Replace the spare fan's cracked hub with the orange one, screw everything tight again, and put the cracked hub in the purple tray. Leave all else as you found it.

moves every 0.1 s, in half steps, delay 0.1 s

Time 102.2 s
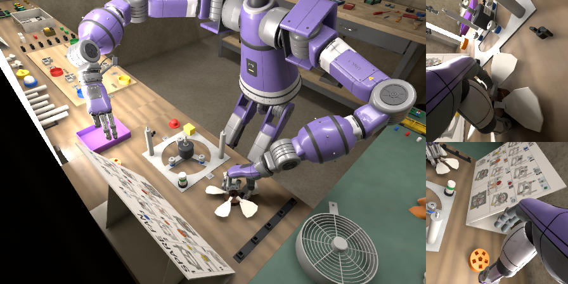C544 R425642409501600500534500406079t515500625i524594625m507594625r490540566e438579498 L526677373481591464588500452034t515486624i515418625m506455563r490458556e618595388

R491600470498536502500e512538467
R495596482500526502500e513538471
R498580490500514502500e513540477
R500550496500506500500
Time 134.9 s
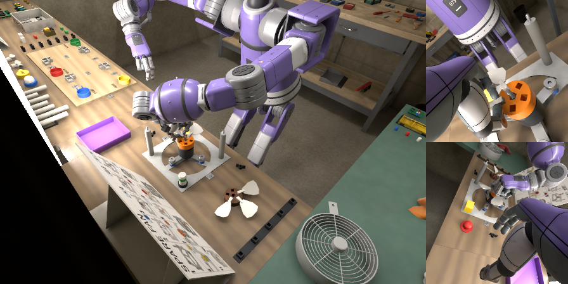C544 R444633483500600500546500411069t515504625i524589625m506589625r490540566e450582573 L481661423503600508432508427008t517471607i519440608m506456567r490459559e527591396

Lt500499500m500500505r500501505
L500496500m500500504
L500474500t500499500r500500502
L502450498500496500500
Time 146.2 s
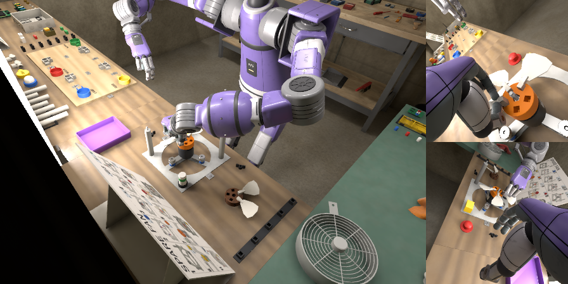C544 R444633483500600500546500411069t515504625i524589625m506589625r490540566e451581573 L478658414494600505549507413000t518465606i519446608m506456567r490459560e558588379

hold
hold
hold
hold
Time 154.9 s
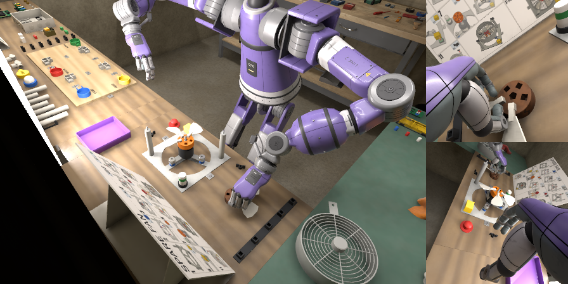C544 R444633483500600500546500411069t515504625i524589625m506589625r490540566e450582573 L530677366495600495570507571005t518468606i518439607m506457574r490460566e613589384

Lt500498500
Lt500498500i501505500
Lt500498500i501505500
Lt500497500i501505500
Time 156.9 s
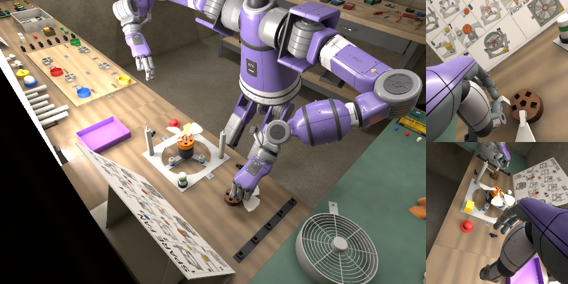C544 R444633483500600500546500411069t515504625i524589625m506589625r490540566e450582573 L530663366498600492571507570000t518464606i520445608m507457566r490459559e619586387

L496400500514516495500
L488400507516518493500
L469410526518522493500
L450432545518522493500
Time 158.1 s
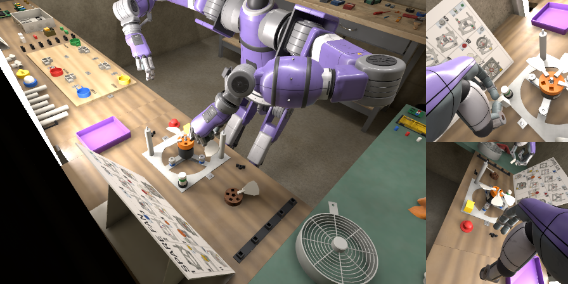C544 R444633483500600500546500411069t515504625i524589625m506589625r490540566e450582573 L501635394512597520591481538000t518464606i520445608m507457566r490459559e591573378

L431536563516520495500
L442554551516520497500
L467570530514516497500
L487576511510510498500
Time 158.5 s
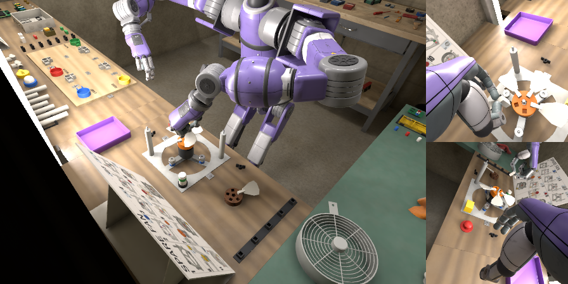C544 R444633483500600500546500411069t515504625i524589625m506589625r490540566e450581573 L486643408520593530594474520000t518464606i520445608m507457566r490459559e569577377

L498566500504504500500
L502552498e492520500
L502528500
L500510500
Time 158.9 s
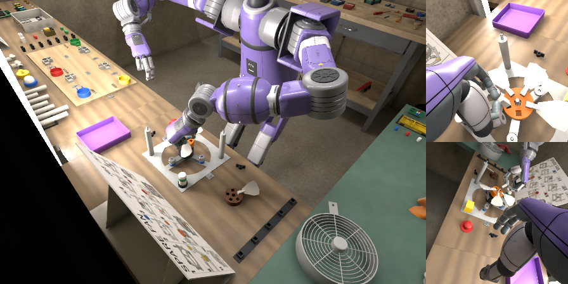C544 R444633483500600500546500411069t515504625i524589625m506589625r490540566e450581573 L485654409521592532595472517000t518464606i520445608m507457566r490459559e567582377

L500502500500500500500
hold
hold
L500504500500502500500
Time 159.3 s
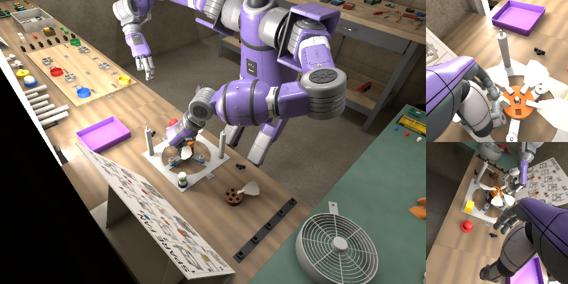C544 R444633483500600500546500411069t515504625i524589625m506589625r490540566e451581573 L485656409521592532595472517000t518464606i520445608m507457566r490459559e567582377

L498510500
L498512500
L500510500
L502506500
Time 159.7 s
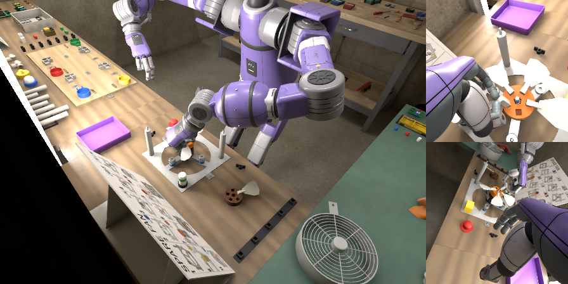C544 R444633483500600500546500411069t515504625i524589625m506589625r490540566e451581573 L485657409522592532595472516000t518464606i520445608m507457566r490459559e566583377

L502502498
L500500496
L498500494
L498500496494500502500
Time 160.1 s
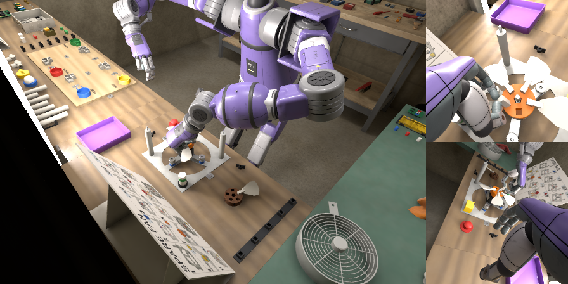C544 R444633483500600500546500411069t515504625i524589625m506589625r490540566e451581573 L485658408522592532595472516000t518464606i520445608m507457566r490459559e566583377

L498498500484500507500
L500498504477500515500
L502498506473500521500
L504498508471502523500
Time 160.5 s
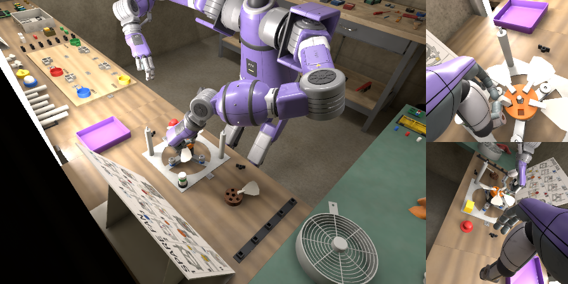C544 R444633483500600500546500411069t515504625i524589625m506589625r490540566e451581573 L485658408517596523596479518000t518464606i520445608m507457566r490459559e567582377

L504498508469500524500
L504500508467500524500
L504504508471500523500e512526499
L504504506481500515500
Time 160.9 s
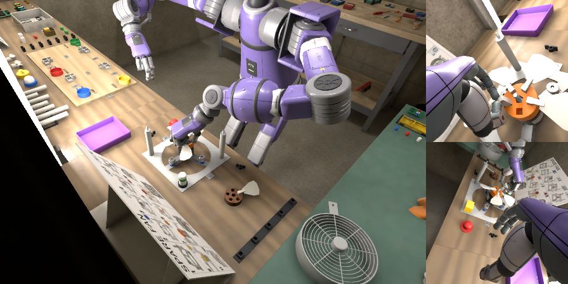C544 R444633483500600500546500411069t515504625i524589625m506589625r490540566e450581573 L485658408500600501598500520000t518464606i520445608m507457566r490459559e571586376

L502504504
Lt501497499i500504498m500499500r500499499
hold
hold
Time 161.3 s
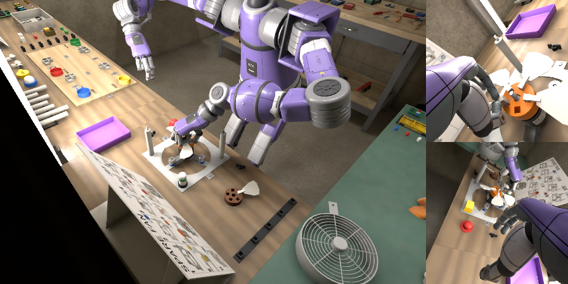C544 R444633483500600500546500411069t515504625i524589625m506589625r490540566e450582573 L485658409493600493598508520000t518465607i519445608m507456566r490458559e572588376

L500504500t501497499i500503499r500500501
L500508502m500500501
L500512502
L500512502t501498499i501502499
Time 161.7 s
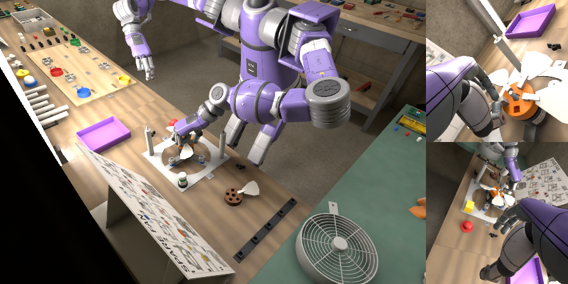C544 R444633483500600500546500411069t515504625i524589625m506589625r490540566e450582573 L485659409494600493598508520000t518465607i519445608m507456566r490458559e571588376

L500508500t500499500i500501500
Lt500501500i500499500m500500499
Li500498500
Lt500502500i500497500
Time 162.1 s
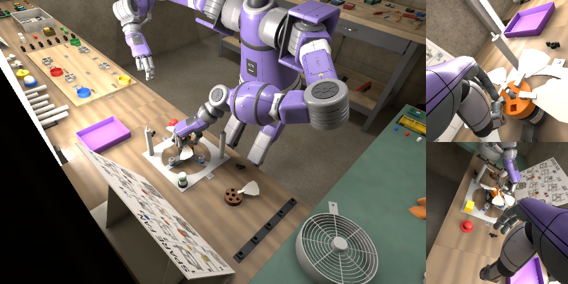C544 R444633483500600500546500411069t515504625i524589625m506589625r490540566e451582573 L485660409494600493598508520000t518465607i519445609m507456567r490458560e571589377

Lt500503500i499497500
Lt500506500i499493500m500500501
L500500500t500506500i499492500m500501504r500501503
Lt500503500m500500506r500501505
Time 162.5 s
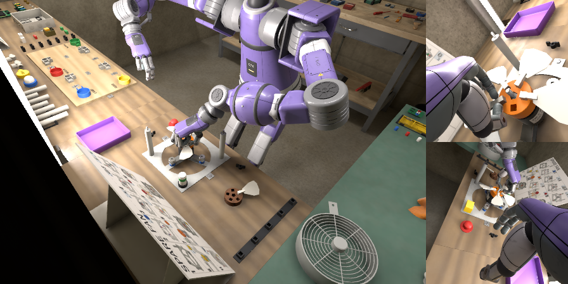C544 R444633483500600500546500411069t515504625i524589625m506589625r490540566e450582573 L485661409494600493598508520005t518468607i518441608m507456566r490458560e571589377

Lm500500506r500501505
L500496500500498502500i500500499
L500474500i500500499m500500502r500501502
L502452498500496500500
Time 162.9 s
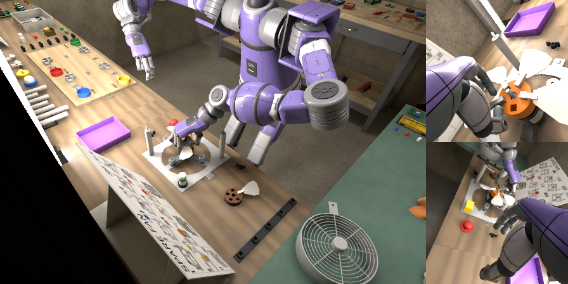C544 R444633483500600500546500411069t515504625i524589625m506589625r490540566e450582573 L485660409493600493597508521011t518471607i518435608m507456573r490459565e572589376

L506442492500484500500m500500501
L511446483502470500500e504472500
L519462475502462500500e506480500
L522478469500462502500e510492500
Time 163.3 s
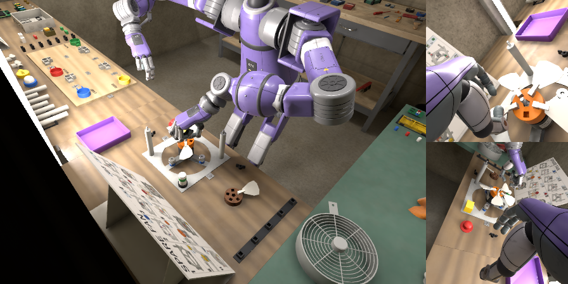C544 R444633483500600500546500411069t515504625i524589625m506589625r490540566e450582573 L487650407494600493595508531011t518471607i518435608m507456574r490460566e573584376

L526490463500462502500e514500499
L528494459500462500500
L532496454500462500500
L534500452500462500500
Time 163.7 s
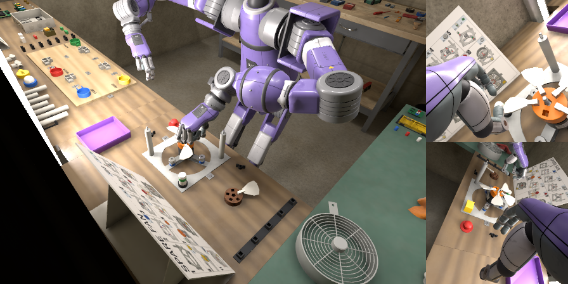C544 R444633483500600500546500411069t515504625i524589625m506589625r490540566e450582573 L493646399495600492580509559011t518471607i518435608m507456574r490460566e577584376

L538500454500462500500
L542500454500462500500
L544500460500462502500e526498501
L546502462500462502500e522498503
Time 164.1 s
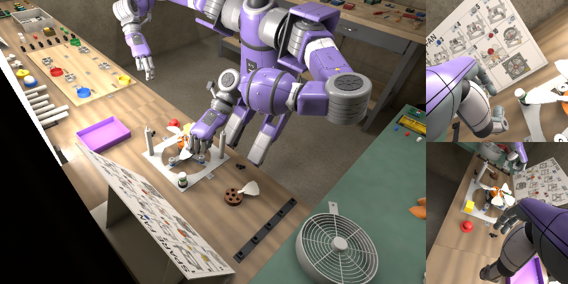C544 R444633483500600500546500411069t515504625i524589625m506589625r490540566e450582573 L500646390497600491564509576011t518471607i518435608m507456574r490460566e581585376

L548500468500462500500
L553500471502462500500
L555502473502462500500
L555502475500462500500
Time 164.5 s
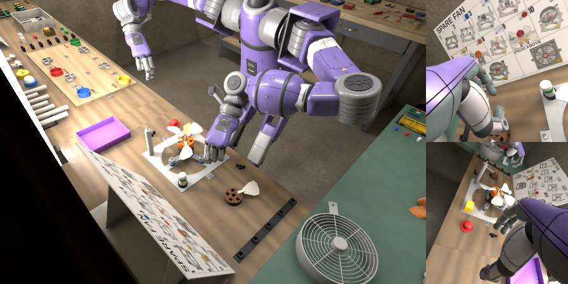C544 R444633483500600500546500411069t515504625i524589625m506589625r490540566e451582573 L510646383498600491540509591011t518471607i518435608m507456574r490460566e587585377

L555500479500462500500
L555502481500462500500
L551510483500462500500e516500503
L543516486500464500500
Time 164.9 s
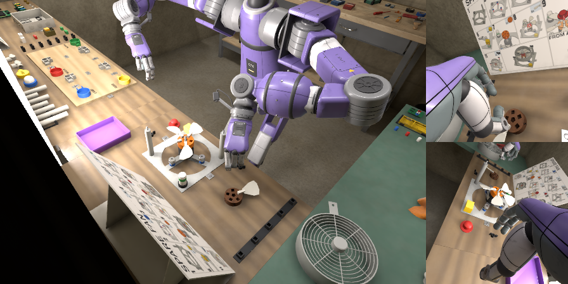C544 R444633483500600500546500411069t515504625i524589625m506589625r490540566e450582573 L522647378500600491514509599011t518471607i518435608m507456574r490460566e593586377

L535522486500464500500
L531530488502462500500
L524536493502462502500
L518544493500462502500
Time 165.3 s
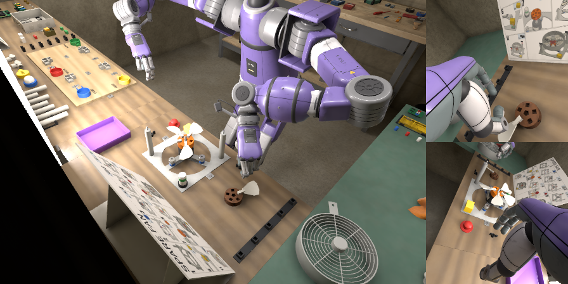C544 R444633483500600500546500411069t515504625i524589625m506589625r490540566e450581573 L530651376502600492487508599011t518471607i518435608m507456574r490460566e594588378

L512550495500462500500
L506558498500464500500e464526496
L502558500500476500500e468524498
L500554500500486500500e478524501
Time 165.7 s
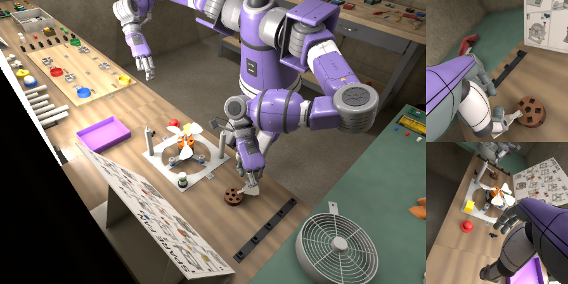C544 R444633483500600500546500411069t515504625i524589625m506589625r490540566e450581573 L533661375503600493460507591011t518471607i518435608m507456574r490460566e588593377

L500536500e488516503
hold
hold
hold
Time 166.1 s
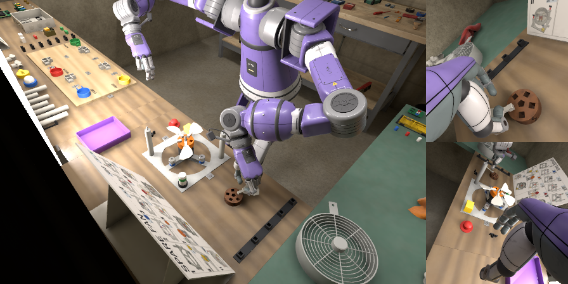C544 R444633483500600500546500411069t515504625i524589625m506589625r490540566e451581573 L533669375503600493455507589011t518471607i518435608m507456574r490460566e585596378

L500516500502502500500
L500534500502504500500
L500538500500504500500
L498530500
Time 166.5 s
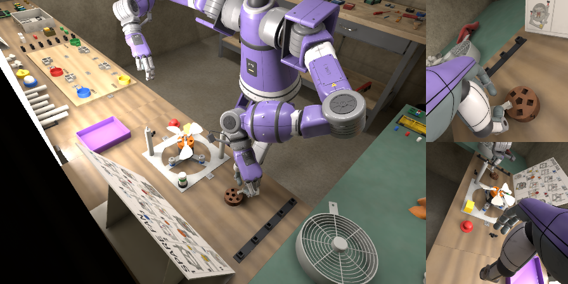C544 R444633483500600500546500411069t515504625i524589625m506589625r490540566e450581573 L533673375503600494456507589011t518471607i518435608m507456574r490460566e585598378

L500518500
L500506500
hold
L500500500t500497499i500503500
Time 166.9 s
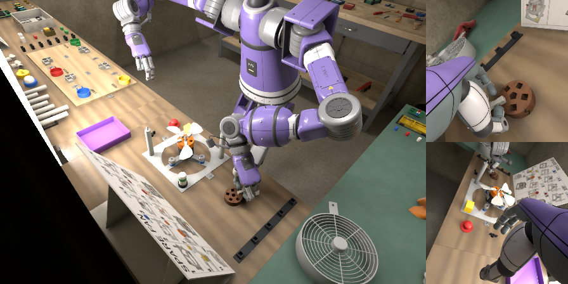C544 R444633483500600500546500411069t515504625i524589625m506589625r490540566e451581573 L533677374503600494457507590011t518471607i518435608m507456574r490460566e584600378

Lt500495499i501505500
hold
Lt500497500i501505500
Li500505500
Lt500499500i500505500
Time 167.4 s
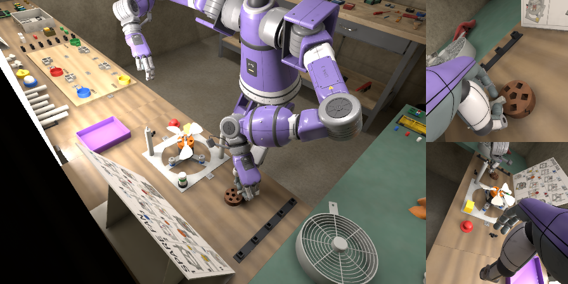C544 R444633483500600500546500411069t515504625i524589625m506589625r490540566e451581573 L533677374503600494457507590003t518466606i519441608m507456574r490460566e584600378

Lt500498500i500505500
Lt500497500i501505500
Lt500501500i500501500
Lt500499498i500502498m500500499r500500499
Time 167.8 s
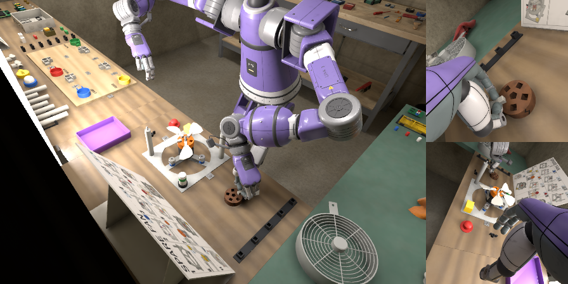C544 R444633483500600500546500411069t515504625i524589625m506589625r490540566e451581573 L533677374503600494457507590000t518465607i519445608m507456574r490460566e584600378

Lt500498498i500502498m500500497r500500497
Lt500496498i500503498
Lt500497499m500500497r500500497
Lm500500497r500500497
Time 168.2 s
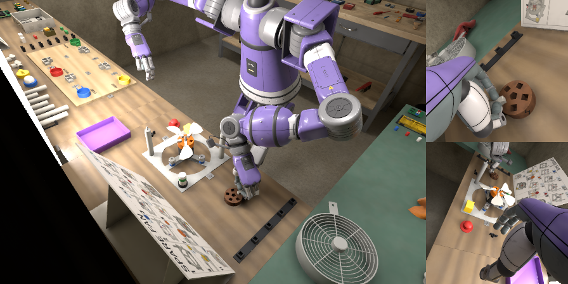C544 R444633483500600500546500411069t515504625i524589625m506589625r490540566e450581573 L533677374503600494457507590000t518465606i519445608m507456572r490460563e584600378

Lm500500497
L500498500m500500497r500499498
L498492500504500496500
L498482500506500492500
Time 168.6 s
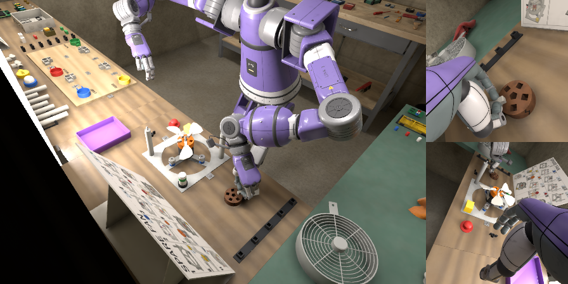C544 R444633483500600500546500411069t515504625i524589625m506589625r490540566e451581573 L533677374503600494457507590000t518465606i519445608m507456568r490460561e584600378

L498476498504500492500m500500499r500499499
L500468498
L500450500e508474496
L500432500500502502500e516464495
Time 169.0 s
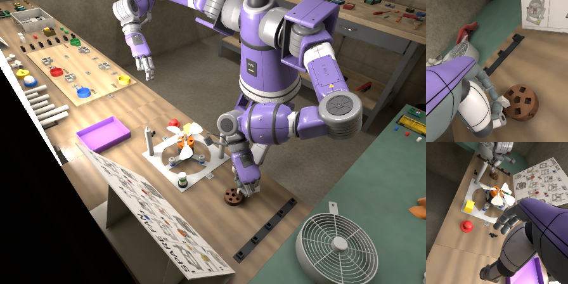C544 R444633483500600500546500411069t515504625i524589625m506589625r490540566e450581573 L533672374507600496457507590000t518465606i519445608m507456567r490458559e584598378

L502412498504508506500e532456498
L502400500508514510500e550452502
L498394504509518512500
L489394513511520513500
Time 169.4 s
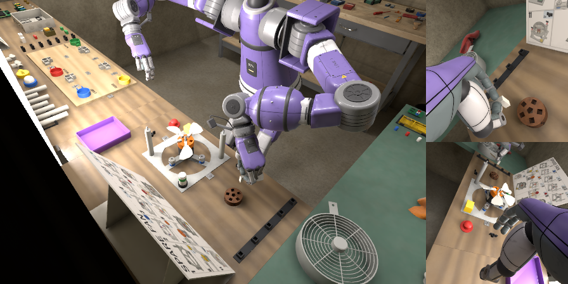C544 R444633483500600500546500411069t515504625i524589625m506589625r490540566e450582573 L533654374503600499462503592000t518465606i519445608m507456567r490458559e590589377

L468412532513522513500
L447438553513522515500
L429466570511522513500e447484491
L426488574511518513500e429490491
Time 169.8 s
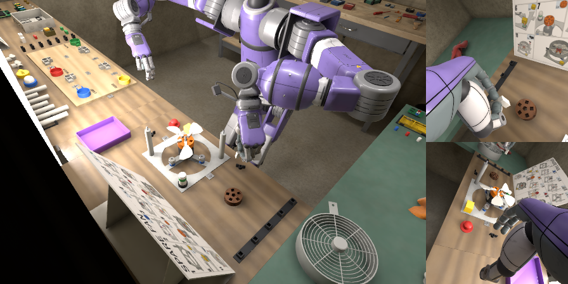C544 R444633483500600500546500411069t515504625i524589625m506589625r490540566e450582573 L524635383492599508479491597000t518465606i519445608m507456567r490458559e591582377

L424500578511518513500e425496492
L422504578511518513500e420504496
L422500578511518513500e418504500
L426506576511518513500e424508504
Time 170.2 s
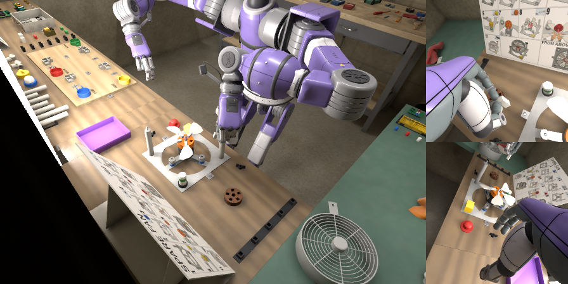C544 R444633483500600500546500411069t515504625i524589625m506589625r490540566e450582573 L510635398485598515491483598000t518465606i519445608m507456567r490458559e578581376

L429526572513520513500
L441548559513522515500
L464570536511518513500
L485580515509514512500
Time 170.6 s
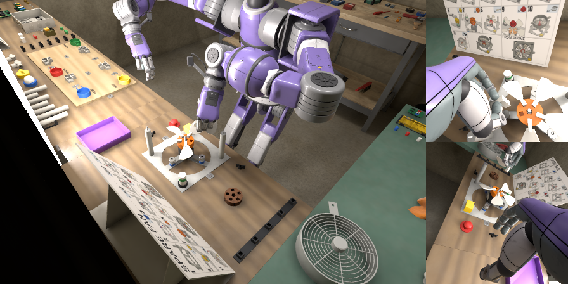C544 R444633483500600500546500411069t515504625i524589625m506589625r490540566e450582573 L495640413479594526507475597000t518465606i519445608m507456567r490458559e564586377

L498574500e516538501
L502556498
L502532498
L502512500
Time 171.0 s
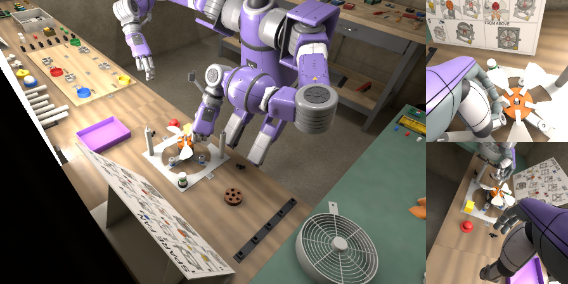C544 R444633483500600500546500411069t515504625i524589625m506589625r490540566e450582573 L493654415477592531514472595000t518465606i519445608m507456567r490458559e566594378

hold
hold
L500508496500502500500
L498514494502504502500
